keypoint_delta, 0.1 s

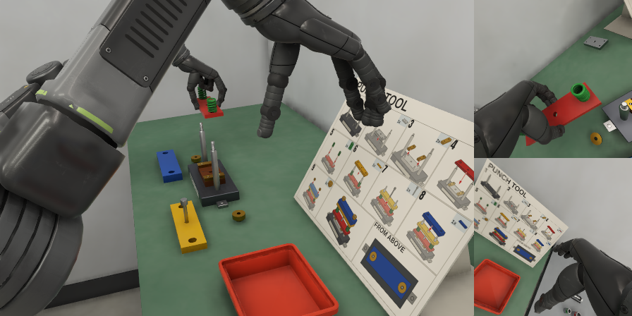R 77 155 445, 0 100 0, 96 0 26, 96, tips 15 -12 123, 21 106 124, 4 106 125, -13 107 122, -28 104 102. L -107 322 1126, 0 100 -1, -97 0 -26, 43, tips 15 -18 125, 23 -76 125, 7 -76 125, -10 -42 56, -22 -42 51. Base. Camera 483, -3 40 92, 100 7 0

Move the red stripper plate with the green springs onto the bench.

R500500500500500499500500499 L499537532514500505486499498t504455482i498524494m499524491r500500500l501501501 B500500500
